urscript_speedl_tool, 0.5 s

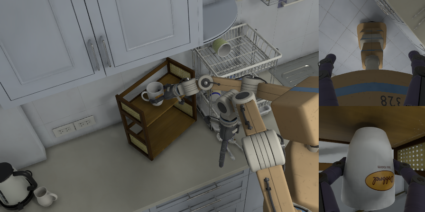R -150 1200 1241, -74 54 40, -47 0 -88, 67, tips 0 -46 146, 0 38 146. L 137 1030 763, 0 100 0, 41 0 91, 126, tips 0 75 146, 0 -74 147. Camera 1445, -8 72 69, 99 11 0

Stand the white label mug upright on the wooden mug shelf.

speedl(in_tool([0.034, -0.001, 0.022, 0.00, 0.00, 0.00]), a=5) # right
rq_move(149) # right
set_thumb([0.000, 0.000, 0.000]) # right
set_index([0.000, 0.000, 0.000]) # right
speedl(in_tool([0.000, 0.000, 0.000, 0.00, 0.00, 0.00]), a=5) # left
rq_move(0) # left
set_thumb([0.000, 0.000, 0.000]) # left
set_index([0.000, 0.000, 0.000]) # left
